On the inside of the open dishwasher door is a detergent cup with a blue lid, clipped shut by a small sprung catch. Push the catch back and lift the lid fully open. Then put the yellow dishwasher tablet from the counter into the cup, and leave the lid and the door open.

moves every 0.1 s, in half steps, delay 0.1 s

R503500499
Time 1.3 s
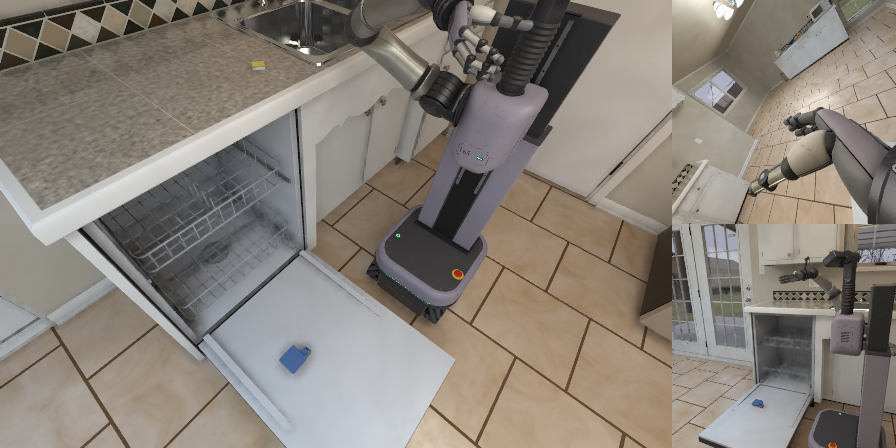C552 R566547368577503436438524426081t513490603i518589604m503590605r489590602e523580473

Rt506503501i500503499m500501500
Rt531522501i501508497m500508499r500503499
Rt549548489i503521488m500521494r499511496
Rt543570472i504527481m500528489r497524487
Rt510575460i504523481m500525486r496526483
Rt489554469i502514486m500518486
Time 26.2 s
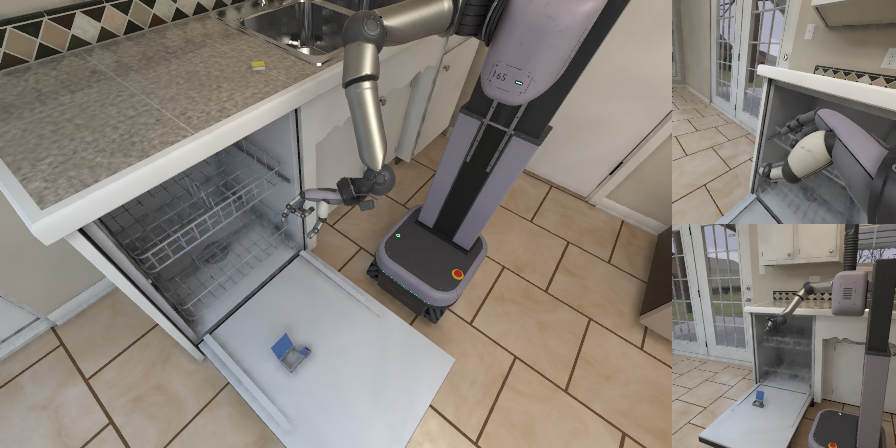C552 R485632356449568447415469542031t513510604i513571605m505536562r491534556e516562428

R475390583478534487500t500512499i500488500m500500498r500500498
R478394587479532488500t500503500i500496500m501500500r500500499e479450597
R479400593481532489500t500497500i500502500m500500501r500500501e484460605
R481406601482532491500r500500501
R481416608482530491500
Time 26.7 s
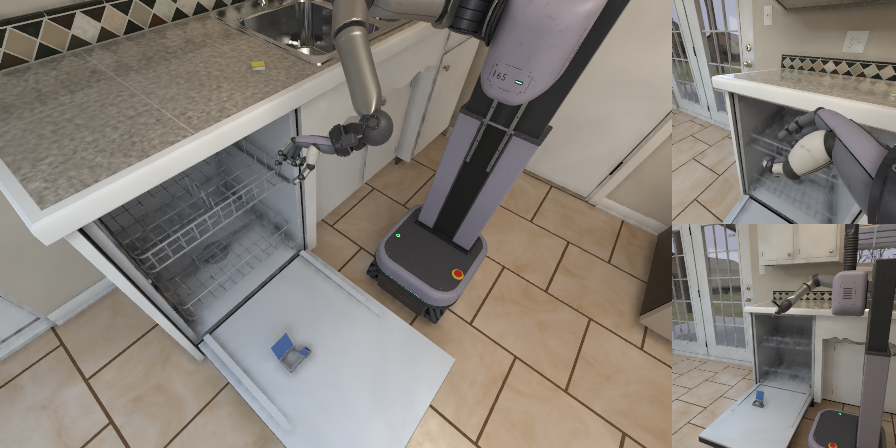C552 R480612372445566449423483562022t513516604i513564605m505536562r491534555e512553444

R484426616484530495500t500498500
R485438622486528496500
R486448627488526497500
R489458631489526498500
R492468633491524499500
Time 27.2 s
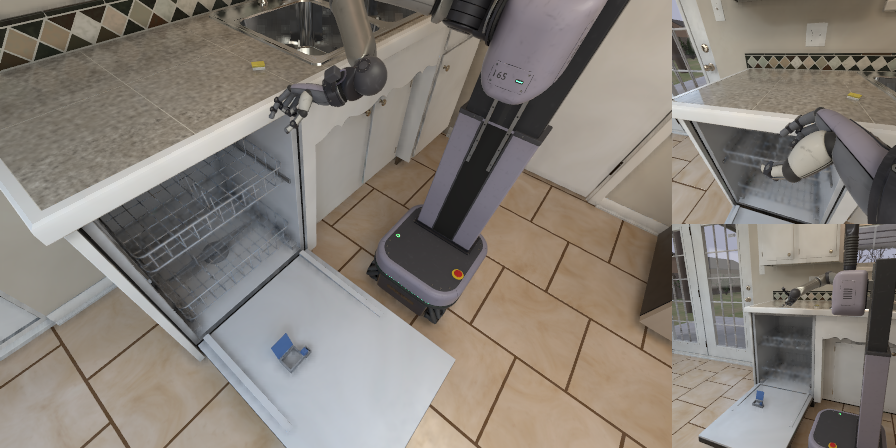C552 R476597396437563454437495578028t513511604i513568605m505536563r491534555e513550468

R494476634492522502500
R495486635493520503500
R497492636495520504500
R499498637495520504500
R499502637497518505500
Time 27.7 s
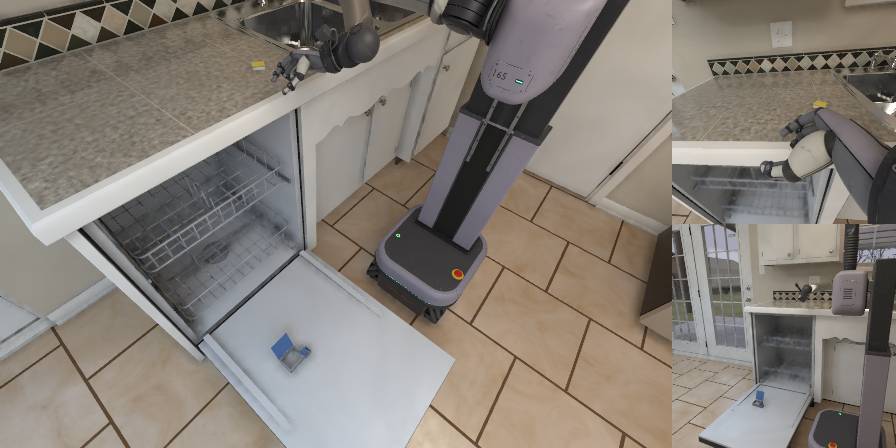C552 R474593427430560461451499587028t513511604i513568605m505536563r491534555e527564499

R499506637497518505500e607574593
R498508639499518506500
R500506640499518506500
R500506640499518506500
R500506635499516506500
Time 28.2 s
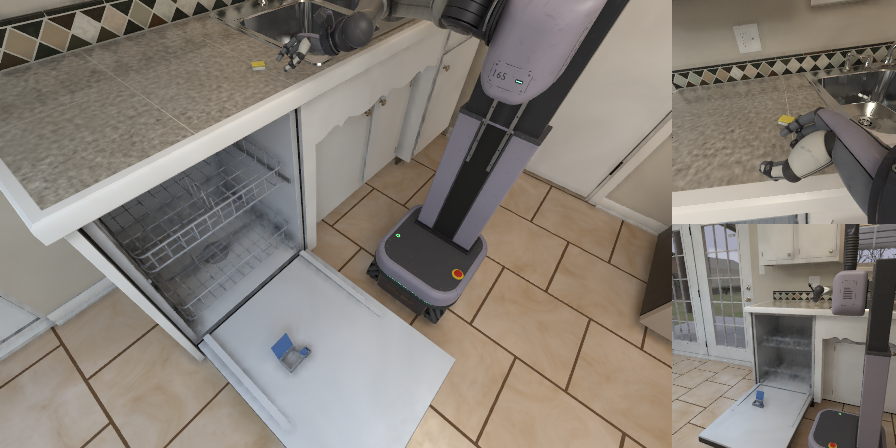C552 R473594453424557468461500592028t513511604i513568605m505536563r491534555e545575513

R498506627499516506500
R500504605497514505500
R500502577498510503500
R500502547499506502500
hold
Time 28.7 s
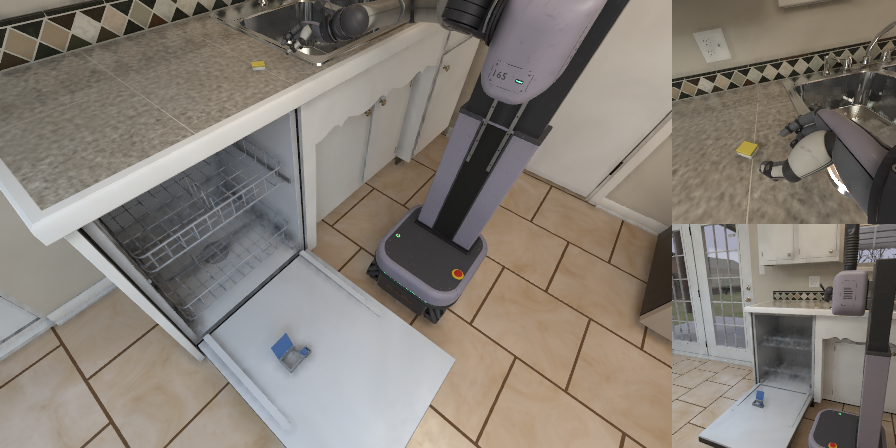C552 R473595478419553475470501596028t513511604i513568605m505536563r491534555e566581520

R500500507
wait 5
R500500496
hold
hold
R500498496
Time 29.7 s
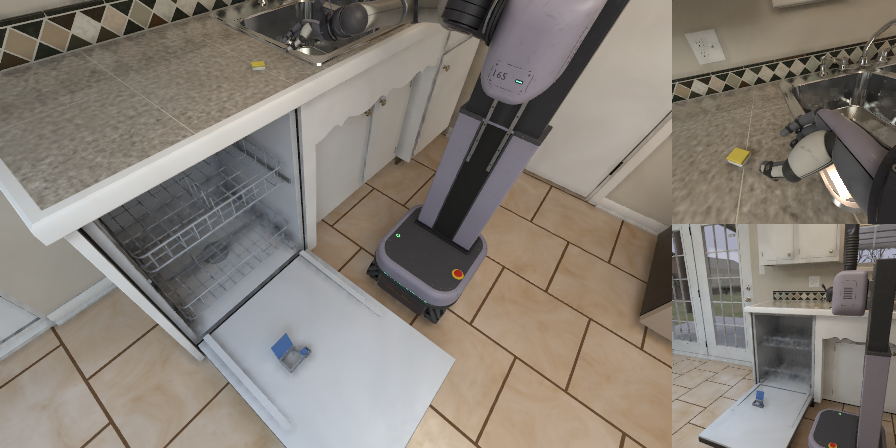C552 R473595481419553476472500596028t513511604i513568605m505536563r491534555e568581521

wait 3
R478508489
R455516482
R429526474
R422532471501500503500
R431534475
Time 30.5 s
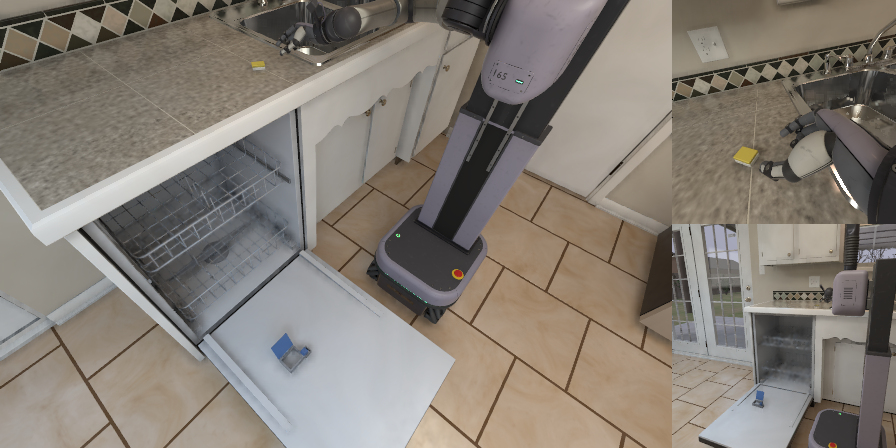C552 R467597479419553476472501596028t513511604i513568605m505536563r491534555e562580519

R447536480
R466534487
R476530490
hold
R495510497
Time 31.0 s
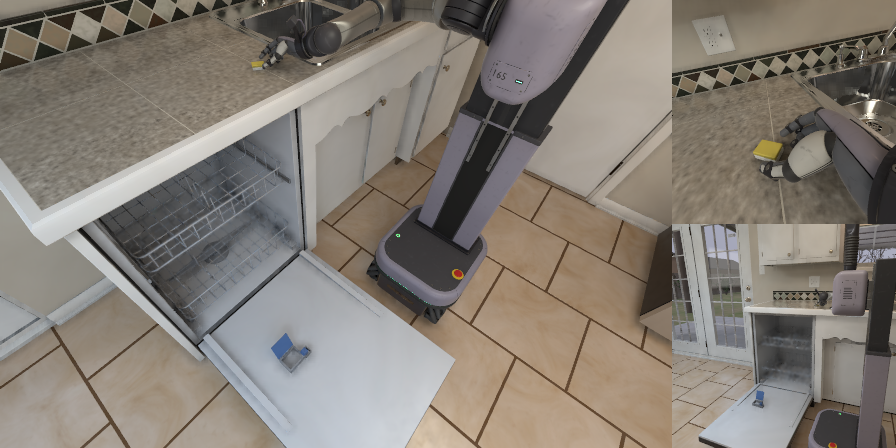C552 R456605475418552476472500596028t513511604i513568605m505536563r491534555e551578516

hold
Rt500505500i500496500
Ri500495500
Rt500505500i500495500
Rt500504500i500495500
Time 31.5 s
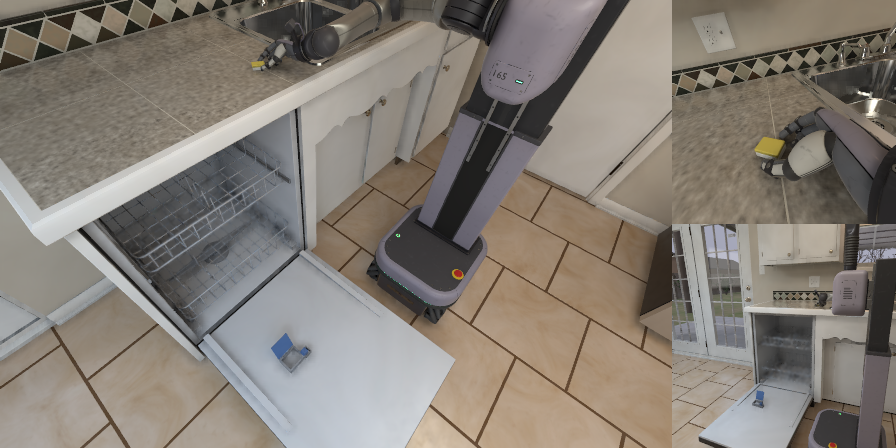C552 R455606475418552476472500596022t513515604i513564605m505536563r491534555e550578515

Rt500504500i500495500
Rt500504500i500495500
R501500498t500504500i500495500
Rt500504500i500495500
Rt500504500i500495500
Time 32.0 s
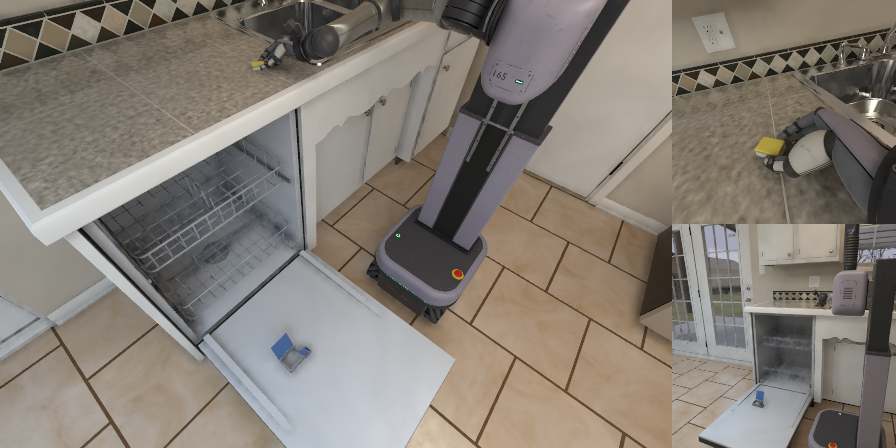C552 R455606475418552476472500596014t513521605i513557606m505536563r491534555e550578515

Rt500501499i500498499
Rt500506498i500494498m500500499r500500499
Rt500510497i501490497m500500497r500500497
Rt500511497i501490497
Rt501511498m500500497
Rm500500497r500500498
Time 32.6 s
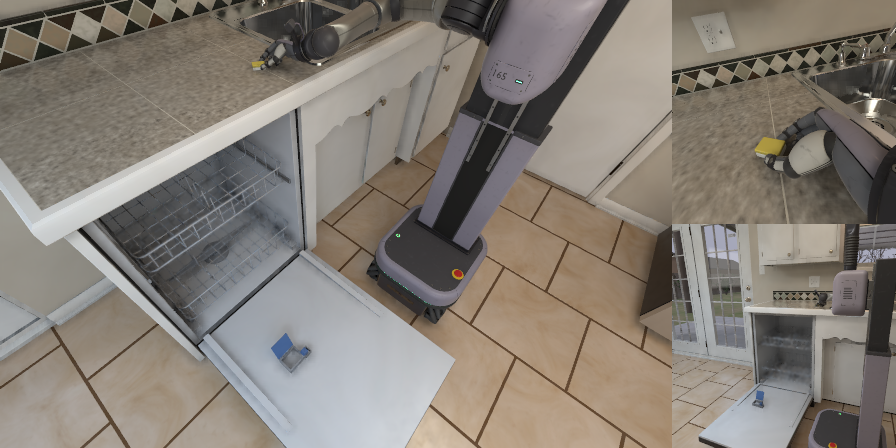C552 R455606475418552476472500596012t513522604i513556605m505537560r491534553e550578515

Rr500500498
Rt500509498i501492498m500500497r500500498
Rt500507499i501493499r500500498
Rm500500497r500501498
R499486497r500501498
R499462497t500505499i501494499m500501498r500501498
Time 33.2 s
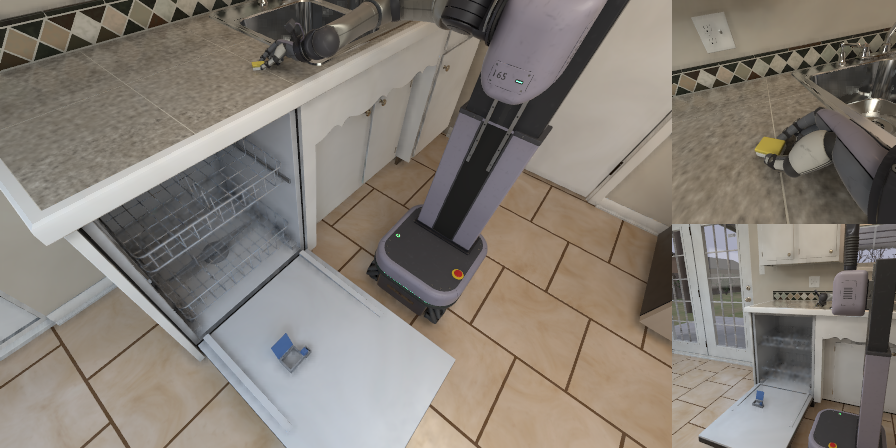C552 R455606475418552476472500596012t513522604i513556605m505537556r491534550e550578515

R503442483501498498500t500504499i500495499m500501500r500501499
R510432460503494499500i501495499
R518440427504488498500m500500502r500500501
R522458399505484499500
R526476380507482497500
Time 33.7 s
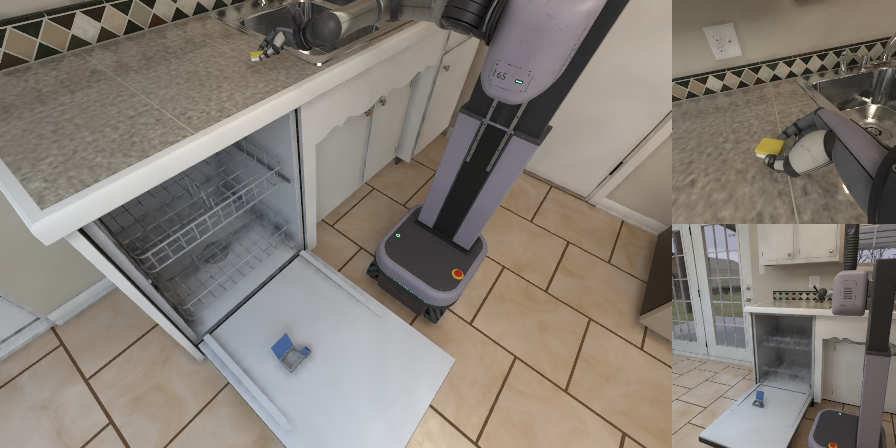C552 R457596468420554473468499595013t512521604i513556606m505537555r491535549e546576514

R529486370507480497500
R531490367507480497500
R531492367507480497500
R531492367507480497500
R531492367507478497500
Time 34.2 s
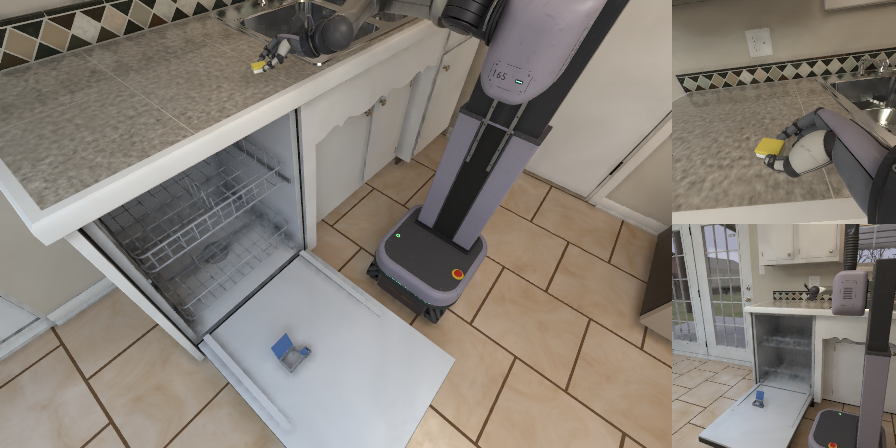C552 R462593444424556466457496590013t512521604i513556606m505537556r491535549e534569506

R531490367505478496500
R531490367505478496500
R531490367507480497500
R533490368507480497500
R532490370507480497500
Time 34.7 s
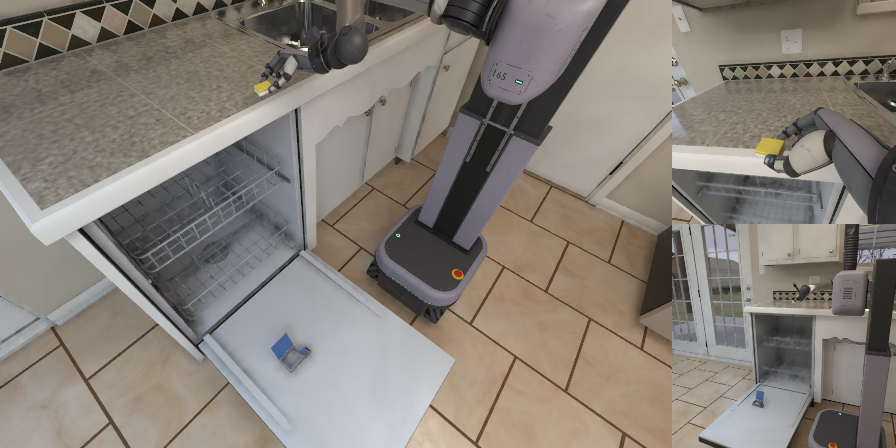C552 R468591414432560457443493582013t512521604i513556606m505537556r491535549e518554484

R532490370507480497500
R531490367507478497500
R531490367507478497500t502504499r500500501
R531492367505478496500
R533490368505480496500
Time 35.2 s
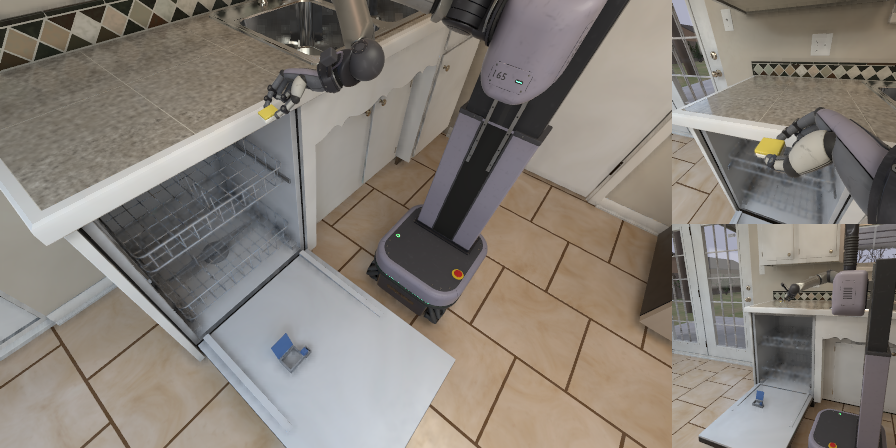C552 R474590390439563452432491573013t513521604i513556606m505537556r491535549e513547465

R533490368505480496500t500505499
R533490368507480497500t500506499i500494498r500500499e511492397
R532490370507480497500t500507498i500493498m500500499
R532490374507480497500t501509498i501492498m500500498r500500498
R528490388504482498500t500510498i501491498r500501498
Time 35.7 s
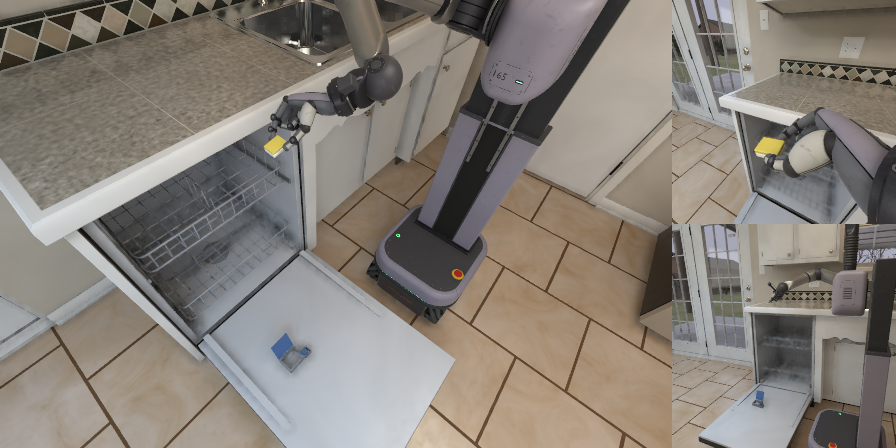C552 R480589362448567447423490563013t513521604i513556605m505537556r491535549e515543442

R523492411504484498500t501511497i502490497m500500498
R517494440
R510496468t500506498i501493498
R506496487t500503499i500496499
Rm500500502r500499501
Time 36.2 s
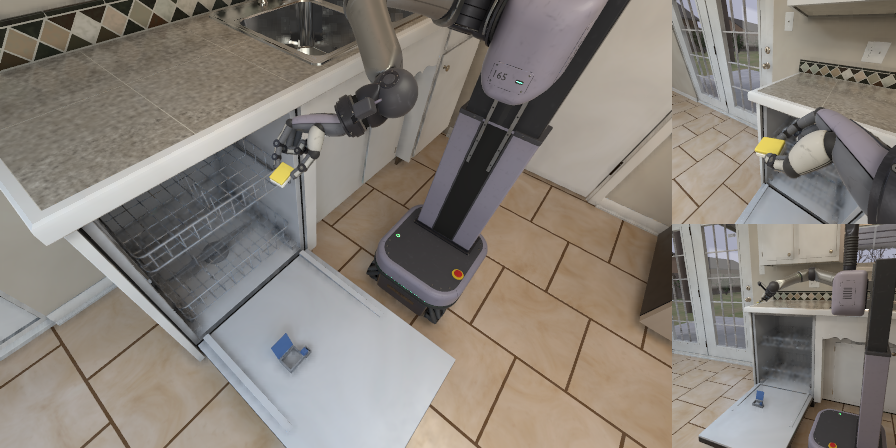C552 R484588345455569444417490555012t513522604i513556605m505537553r491536547e519543429

Rr500499502
Rm500500502
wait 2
R503496502
R504496505
hold
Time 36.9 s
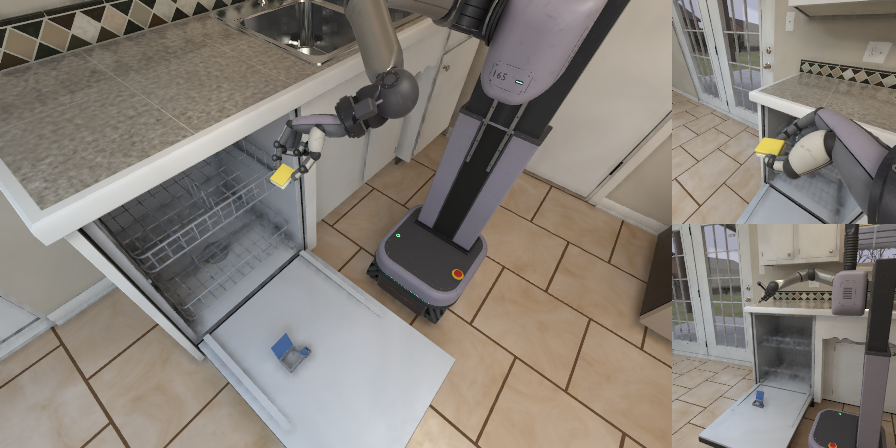C552 R484588345455569444417490555013t513521604i513556605m505537555r491535549e519543429

hold
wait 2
R503500499
R503504499e499508502
R503512499e499518502
R503522499e499526502
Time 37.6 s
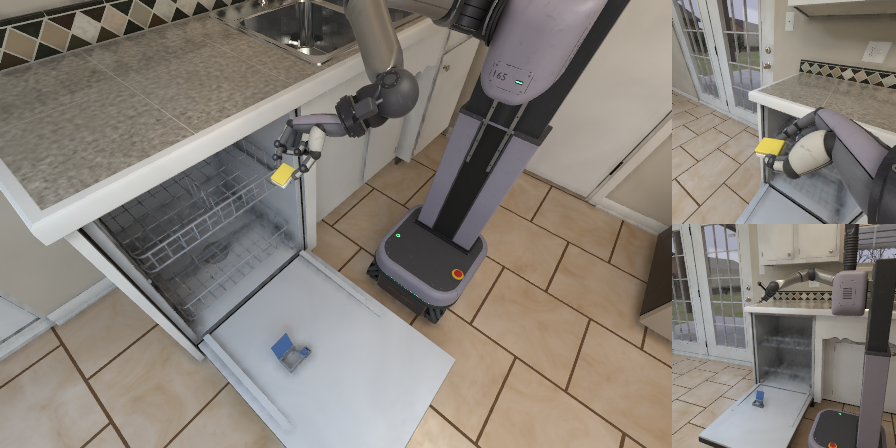C552 R484588345455569444417490555013t513521604i513556605m505537555r491535549e518544429

R503532499e499534502
R503540499e500540500
R503548499e500548500
R503556499e500554500
R503562499e500558500
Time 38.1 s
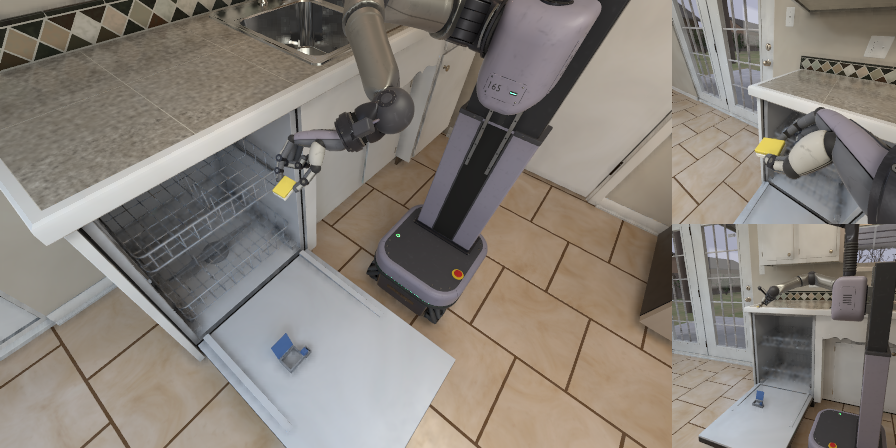C552 R484596345455569444417490555013t513521604i513556605m505537555r491535549e518550429

R503560502e500558500
R503558502e499558502
R503554502t499504499m500500501e499556502
R503554499e500554500
R503550499e500552500
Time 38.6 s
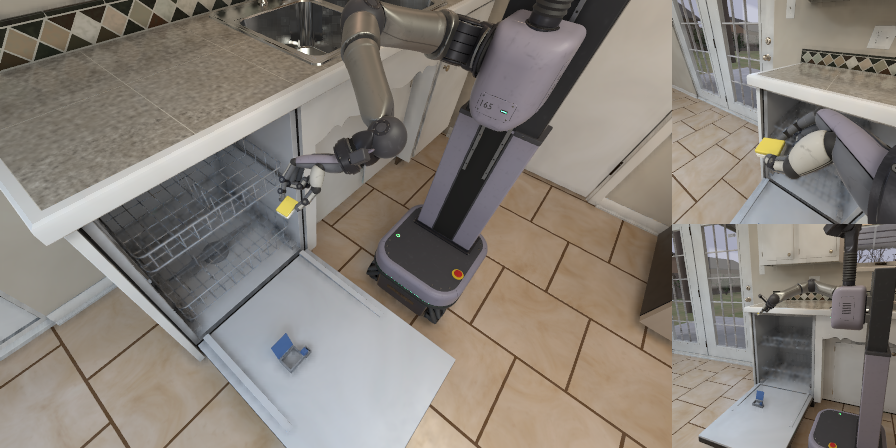C552 R484609345455569444417490555013t513521604i513556605m505537555r491535549e518562429

R503548499e500550500
R503546499e500548500
R502546501e500548500
R503546499e500550500
R503548499e500550500
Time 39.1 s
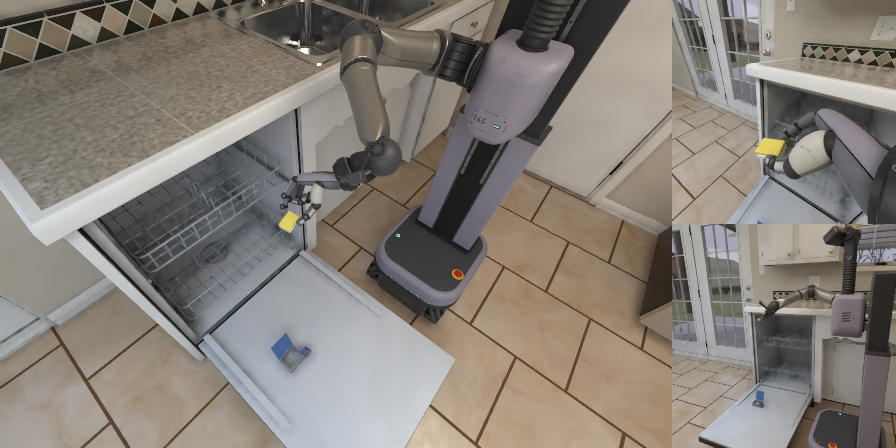C552 R484619345455569444417490555013t512521604i513556605m505537556r491535549e518573429

R503544499e499548502
R502542501e499544502
R502540501e499542502
R502540501e502540501
R503546499e502548501
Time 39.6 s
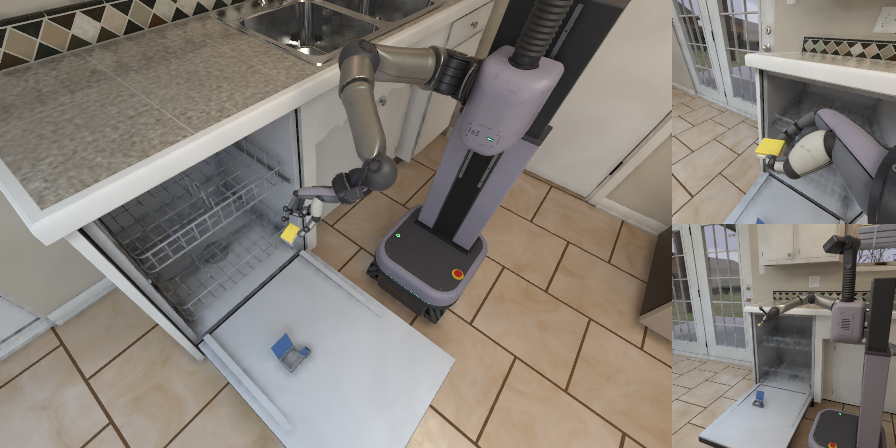C552 R484628345455569444417490555013t512521604i513556605m505537556r491535549e518582429

R503550499e502552501
R503554499e500558500
R503554499e499556502
R503552499e500554500
R502554501e499554502
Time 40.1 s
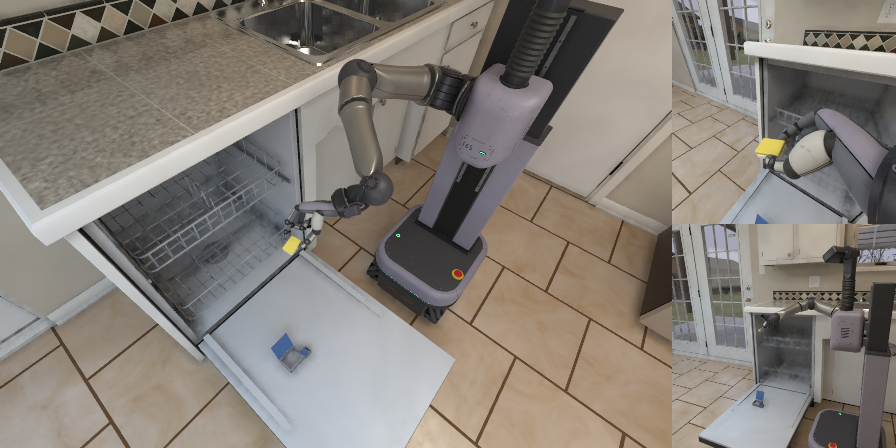C552 R484639345455569444417490555013t512521604i513556605m505537556r491535549e518593429

R502548501t501504500e499552502
R502546501e499550502
R503544499e500548500
R503546499e500548500
R503546499e500546500
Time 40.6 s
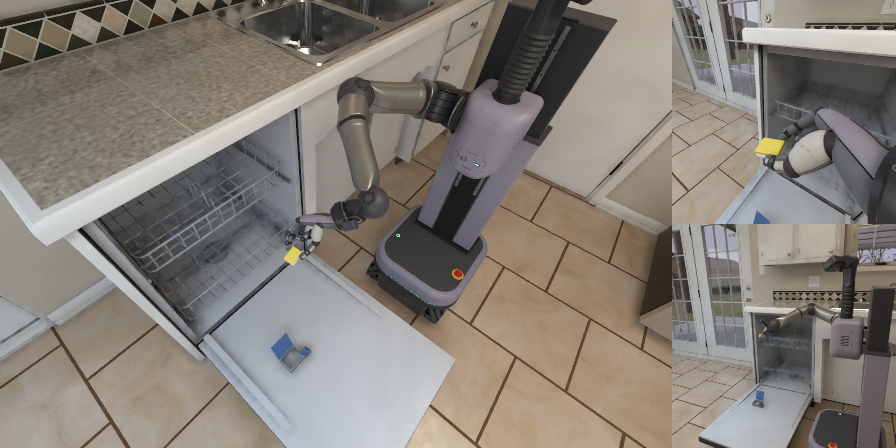C552 R484650345455569444417490555013t512521604i513556605m505537556r491535549e518605429

R503544499e500544500
R503540499e502542501
R503546499e500548500
R502546501e499548502
R502544501e499546502
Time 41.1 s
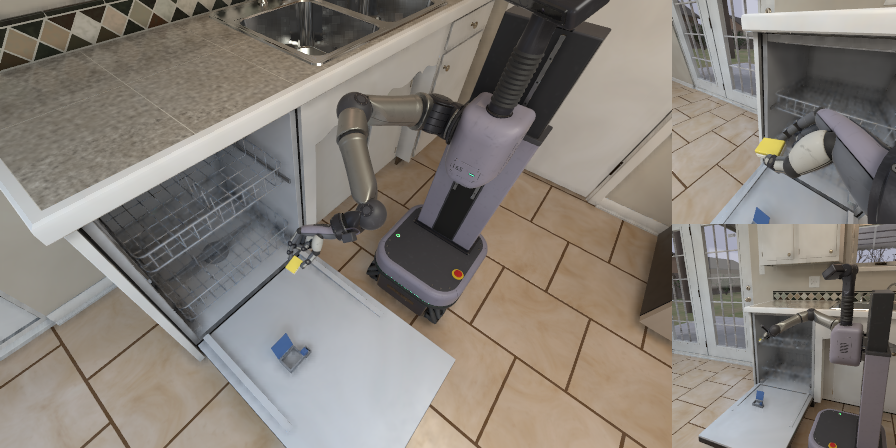C552 R484659345455569444417490555013t513521604i513556605m505537556r491535549e518613429

R502540501e501544503
R503546499e502548501
R503552499e500554500
R503550499e500552500
R502546501e499550502
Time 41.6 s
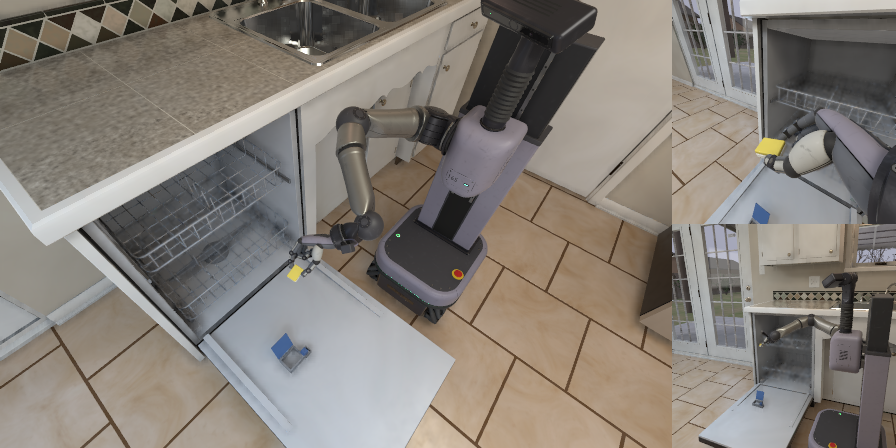C552 R484669345455569444417490555013t513521604i513556605m505537556r491535549e518623429

R502540501e501546503
R502534501e501542503
R503524499e501532503
R503514499
hold
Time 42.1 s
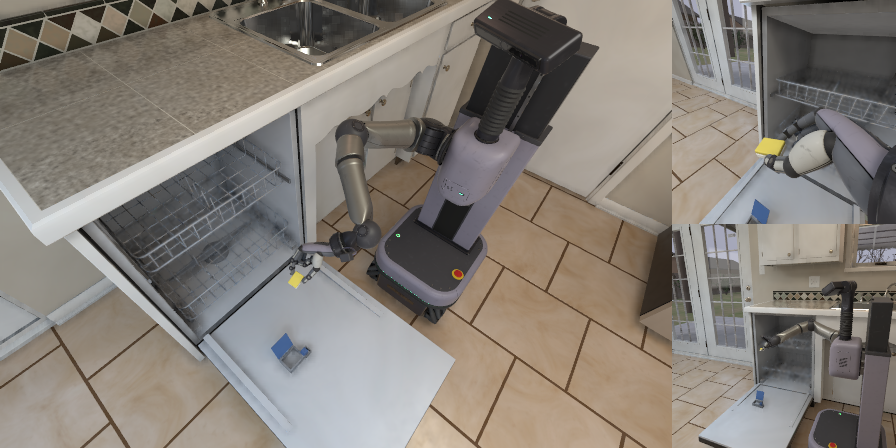C552 R484677345455569444417490555013t513521604i513556605m505537556r491535549e518632429

hold
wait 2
R502502501
R502508501e499510502
R500518500e499520502
R500526500e500530500
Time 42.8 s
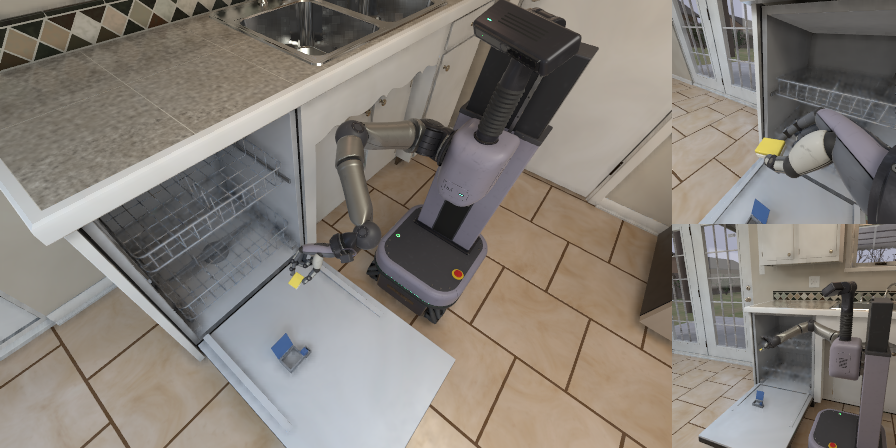C552 R484678345455569444417490555013t513521604i513556605m505537556r491535549e518633429

R501536498e500538500
R503544499e500544500
R503552499e500548500
R502554501e500552500
R502558501e500554500
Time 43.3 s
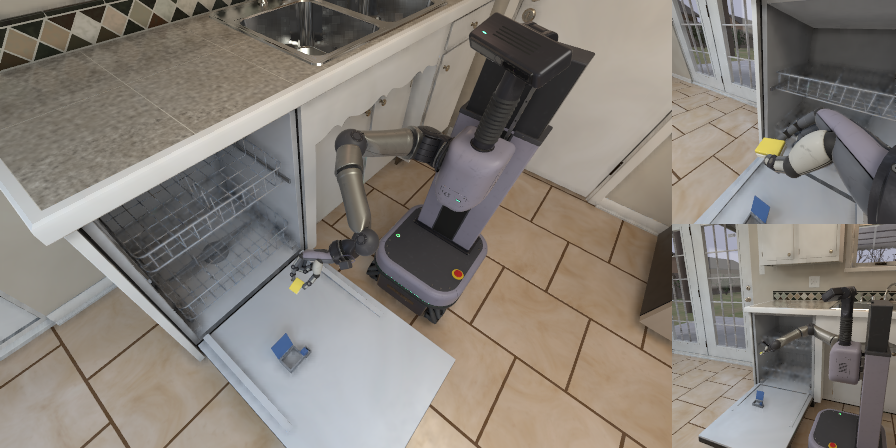C552 R484687345455569444417490555013t513521604i513556605m505537556r491535549e518643429

R502556501e500556500
R502556501e500556500
R503554499e500556500
R503554499e500556500
R503554499e500556500
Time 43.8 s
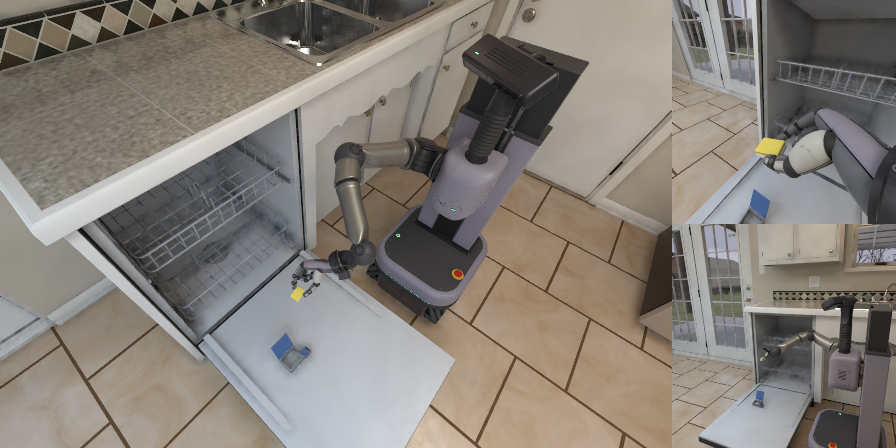C552 R484697345455569444417490555013t513521604i513556605m505537556r491535549e518652429

R500552500e499554502
R500548500e500550500
R500546500e499548502
R502544501e500546500
R503546499e500548500
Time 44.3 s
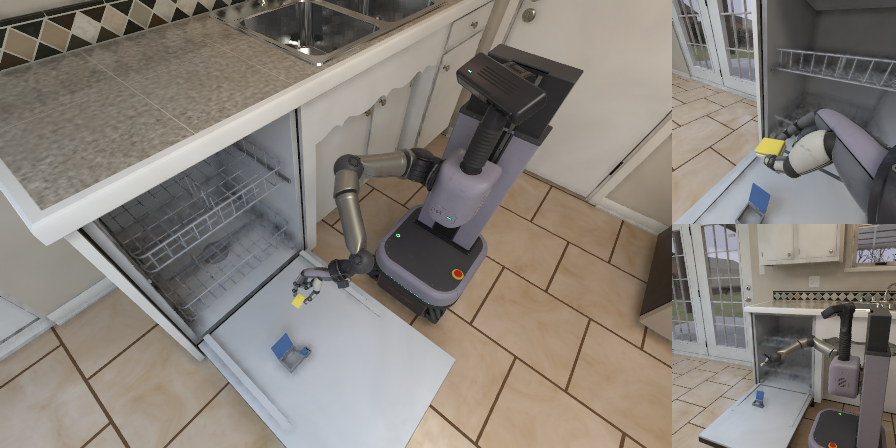C552 R484708345455569444417490555013t513521604i513556605m505537556r491535549e518663429

R502544501e502546501
R503548499e500552500
R502550501e500552500
R502552501e500554500
R500554500e500556500
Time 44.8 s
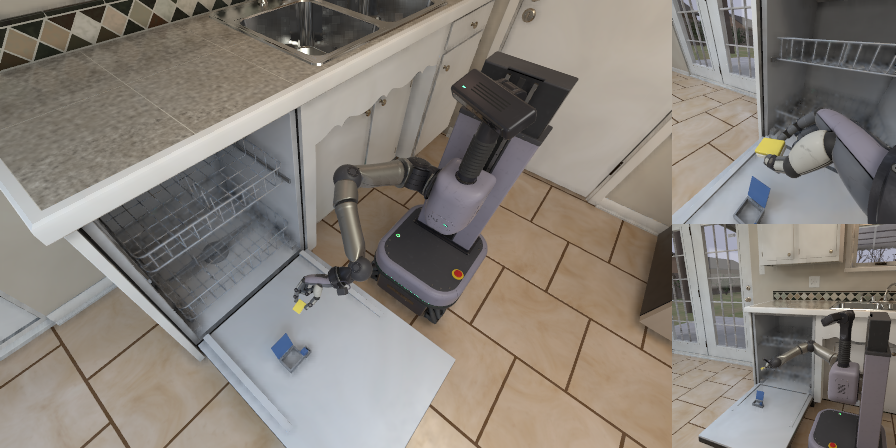C552 R485718345455569444417490555013t513521604i513556605m505537556r491535549e518673429

R501552498e500556500
R501552498e500554500
R503550499e500552500
R502550501e499550502
R502546501t501505499e499548502
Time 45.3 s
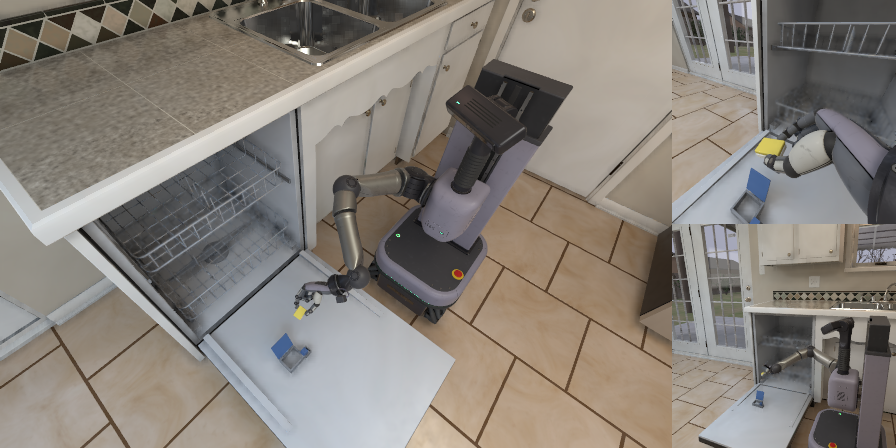C552 R484729345455569444417490555013t513521604i513556605m505537556r491535549e518684429

R500542500e501544503
R500544500e502548501
R500552500e500554500
R502554501e500554500
R502552501e500554500
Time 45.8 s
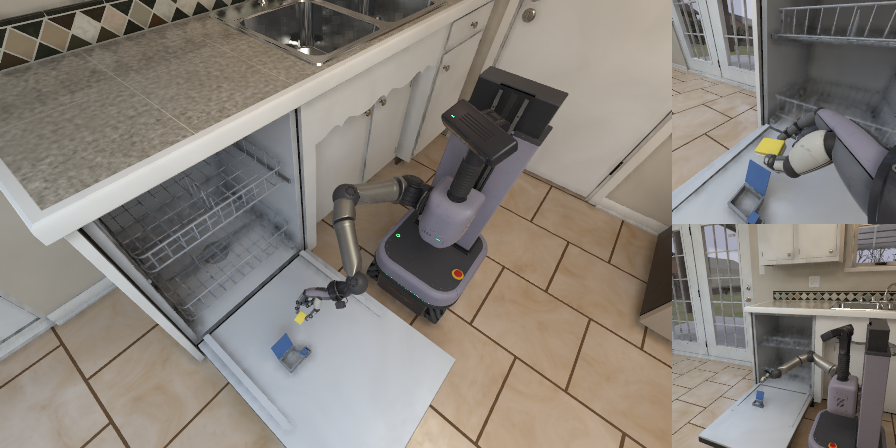C552 R484739345455569444417490555013t513521604i513556605m505537556r491535549e518694429

R503552499e500556500
R503552499e500556500
R501552498e500556500
R500554500e500554500
R500554500e500554500
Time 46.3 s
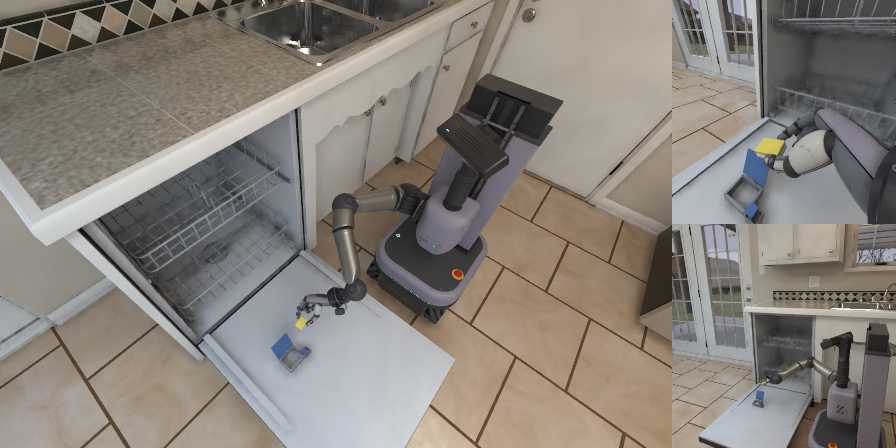C552 R485751345455569444417490555013t513521604i513556605m505537556r491535549e518706429

R502552501e499552502
R502546501e499550502
R502544501e499548502
R500540500e501546503
R500534500e501544503
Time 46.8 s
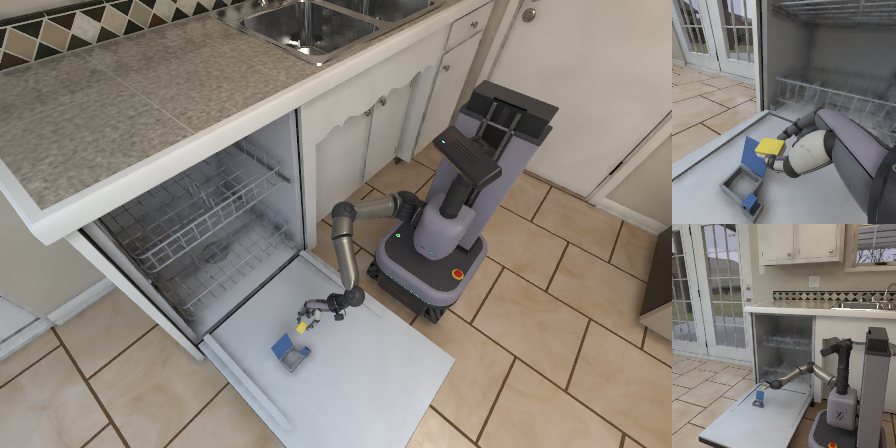C552 R485761345455569444417490555013t513521604i513556605m505537556r491535549e518716429

R500526500e501534503
R500516500e501522503
hold
hold
hold
